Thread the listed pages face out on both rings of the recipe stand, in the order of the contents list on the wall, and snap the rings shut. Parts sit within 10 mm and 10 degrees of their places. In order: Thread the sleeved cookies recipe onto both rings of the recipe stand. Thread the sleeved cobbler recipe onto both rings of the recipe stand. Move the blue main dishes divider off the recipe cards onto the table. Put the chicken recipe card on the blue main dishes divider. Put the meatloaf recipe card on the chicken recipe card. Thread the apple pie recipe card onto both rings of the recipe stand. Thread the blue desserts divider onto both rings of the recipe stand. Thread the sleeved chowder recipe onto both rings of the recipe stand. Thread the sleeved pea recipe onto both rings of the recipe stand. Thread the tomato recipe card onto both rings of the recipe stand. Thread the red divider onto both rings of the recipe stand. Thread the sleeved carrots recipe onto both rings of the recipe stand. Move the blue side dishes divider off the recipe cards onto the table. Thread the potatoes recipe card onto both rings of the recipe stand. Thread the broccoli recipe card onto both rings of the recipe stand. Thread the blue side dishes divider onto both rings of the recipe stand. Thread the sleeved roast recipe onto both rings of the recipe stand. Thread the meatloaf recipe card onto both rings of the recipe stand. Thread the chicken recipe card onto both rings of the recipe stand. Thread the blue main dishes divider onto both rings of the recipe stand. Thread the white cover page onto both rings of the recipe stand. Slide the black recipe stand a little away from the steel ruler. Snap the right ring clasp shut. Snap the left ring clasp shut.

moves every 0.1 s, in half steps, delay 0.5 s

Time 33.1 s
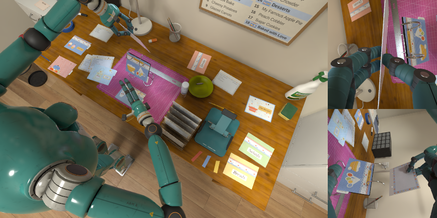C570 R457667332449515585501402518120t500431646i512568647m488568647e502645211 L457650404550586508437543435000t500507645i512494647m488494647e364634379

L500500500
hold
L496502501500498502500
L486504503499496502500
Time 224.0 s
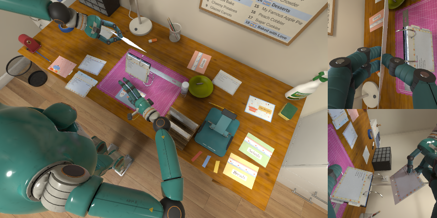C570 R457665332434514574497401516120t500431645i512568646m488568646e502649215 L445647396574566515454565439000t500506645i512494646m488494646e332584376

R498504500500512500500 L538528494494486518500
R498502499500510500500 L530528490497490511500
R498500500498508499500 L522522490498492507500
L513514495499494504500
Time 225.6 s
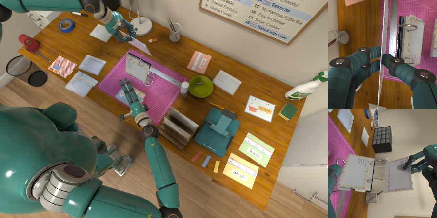C570 R457667332453515587502402518120t500431645i512568646m488568646e500646210 L457654400543589515448538424000t500506645i512494646m488494646e360592373

L502500500e501548512
Le502550510
Le506550507
L500502500e509552504
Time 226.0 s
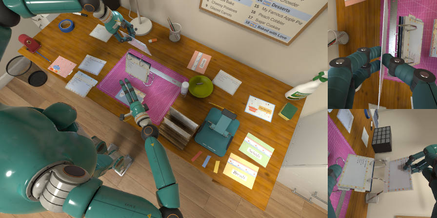C570 R457667333453515587502402518120t500431645i512568646m488568646e500646210 L457654400543589514448538424000t500507645i512494646m488494646e358601378

Le511552501
Le514552498
L502502500e515552496
L502498500502500500500e519548493
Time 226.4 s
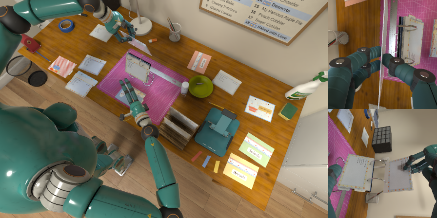C570 R457667333453515587502402518120t500431645i512568646m488568646e501646210 L457654400543589514448538424000t500507645i512494646m488494646e359611381

Le518546491
hold
L500500500
hold
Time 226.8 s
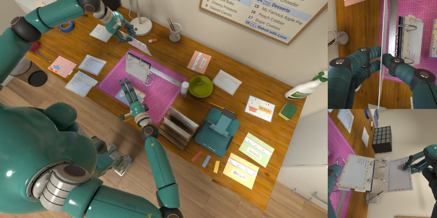C570 R457667333453515587502402518120t500431645i512568646m488568646e501646210 L457654401543589514448537423000t500507645i512494646m488494646e361623381

hold
hold
L497502495498500500500
L493504489
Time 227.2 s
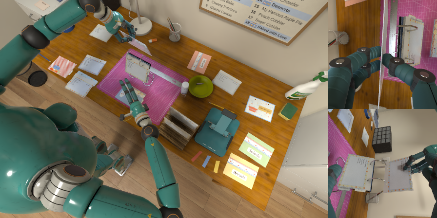C570 R457667333453515587502402518120t500431645i512568646m488568646e501646210 L457654400543589515448538424000t500507645i512494646m488494646e364631380

L490506486498498499500
L488506486
L492502484498500500500
L495496481496500501500
L492496477
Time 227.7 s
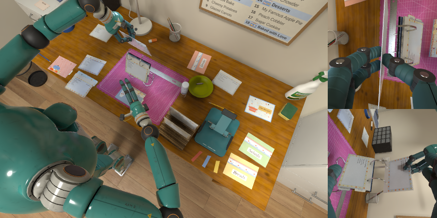C570 R457667333453515587502402518120t500431645i512568646m488568646e501646210 L457654400543589514448537423000t500507645i512494646m488494646e364631380

L488502478500500500500
L490504486
hold
hold
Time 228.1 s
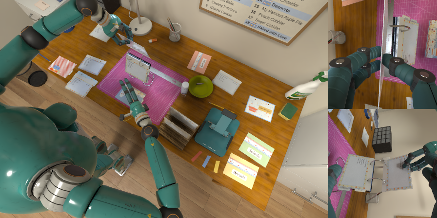C570 R457667333453515587502402518120t500431645i512568646m488568646e501646210 L455655396543589513448536422000t500507645i512494646m488494646e362633381

hold
hold
L491504490505500497500
L480508478509498494500
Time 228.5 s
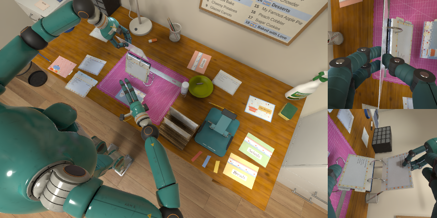C570 R457667333453515587502402518120t500431645i512568646m488568646e501646210 L453655393543589513449536422000t500507645i512494646m488494646e360634381

L474514470514498490500
L474520463521498486500
L475530461525498483500
L479532466525498483500
L487522481516500490500
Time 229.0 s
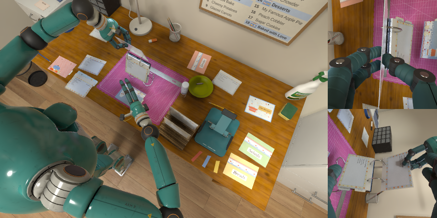C570 R457667333453515587502402518120t500431645i512568646m488568646e501646210 L452656392545588515449539423000t500507645i512494646m488494646e359635382

L497512495
hold
L502504501498500500500
hold
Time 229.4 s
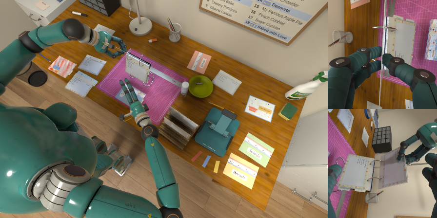C570 R457667333453515587502402518120t500431645i512568646m488568646e501646210 L446660384554579529456556430000t500507645i512494646m488494646e350642384

hold
hold
L497514497507500496500t500490495i500508497m500509496
L491526490516498490500t500496499i500503499m500503499
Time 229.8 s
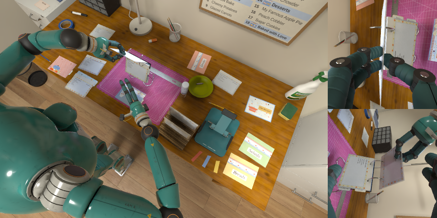C570 R457667332453515587502402518120t500431645i512568646m488568646e501646210 L445662383556576533458561433000t500507645i512494646m488494646e346646384

L487536483525498483500t500501500i500499500m500499500
L486540479530500480500t500502500i500498500m500498500
L486544477532500479500t500503499i500496500m500497500
L486544479531500477500t500503499i500495500m500496500
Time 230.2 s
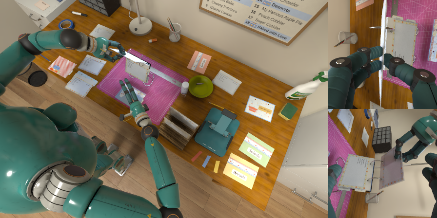C570 R457667332453515587502402518120t500431645i512568646m488568646e501646210 L445662382557575533458561433000t500507645i512494646m488494646e346646384

L489546482531500477500t500512500i500488500m500488500
L493550487533498477500t500513500i500487500m500487500
L498554492533498477500
L500560500534500479500t500505500
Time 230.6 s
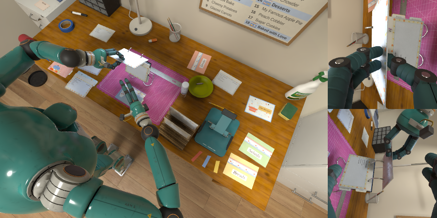C570 R457667333453515587502402518120t500431645i512568646m488568646e501646210 L443669378565560547467578446000t500510646i512493646m488491646e341654383

L504566507532500479500e475552465
L507572511528500482500e483548465
L510572514526500487500e492542467
L510570516522500490500e498536469
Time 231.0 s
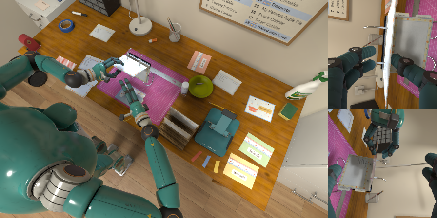C570 R457667333453515587502402518120t500431645i512568646m488568646e501646210 L441679375573536559482592466023t500521645i512481646m488480646e334667378

L510566514517502494500e504528474
L507562511513502495500e506524476
L495554503e499520480
L481542490e488518485
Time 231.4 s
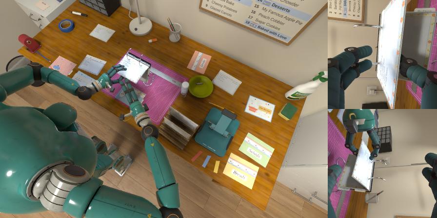C570 R457667333453515587502402518120t500431645i512568646m488568646e501646210 L442693377576512564495599488029t500524645i512478646m488477647e329680370

L460520471e468514488
L445498456e456508491
L450490459e461504492
L466496472e473504492
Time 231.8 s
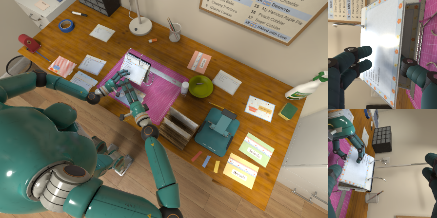C570 R457667333453515587502402518120t500431645i512568646m488568646e501646210 L443707379577500564500600500029t500524645i512478646m488477647e329686364

L484498486
hold
hold
hold
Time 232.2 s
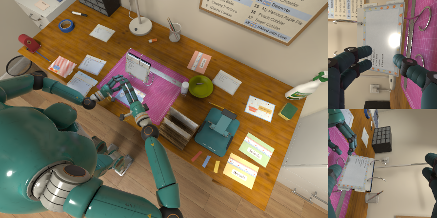C570 R457667333453515587502402518120t500431645i512568646m488568646e501646210 L434710373577501564500600500029t500524645i512478646m488477647e323689361

L488500511493496506500t500509500i500491500m500491500
L475502523486492512500t500517500i500482500m500483500
L460502537476486521500t500524500i500475500m500476500
L452504545470480528500t500526500i500473500m500473500e478468528
L448504548467474533500t500524500i500475500m500475500e491466531
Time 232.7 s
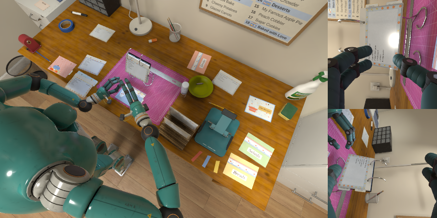C570 R457667333453515587502402518120t500431645i512568646m488568646e501646210 L431710370577501564500600500029t500524645i512478646m488477647e320690360

L451504550465470534500t500516500i500484500e503470528
L453506549465470534500e509470527
L451506552463472534500e509466529
L446506553459476533500e502458531
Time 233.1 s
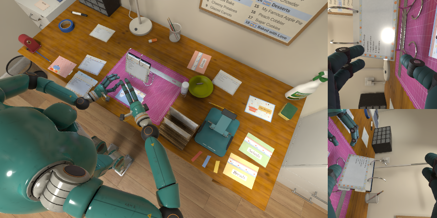C570 R457667333453515587502402518120t500431645i512568646m488568646e501646210 L426710375572513568491599490060t500539646i512462646m488462647e316687362

L440508557455480532500
L433506563452486529500
L428508564449492526500
L416510567445498520500
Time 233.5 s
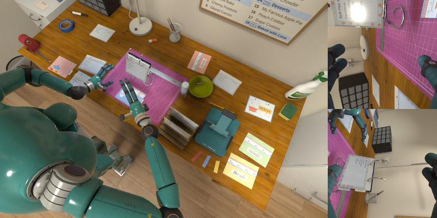C570 R457667333453515587502402518120t500431645i512568646m488568646e501646210 L415712386550546573473589462107t500563646i512438647m488438647e315680368

L409510571444500516500
L405510574446498516500
L409514571447498518500
L428532558455496518500
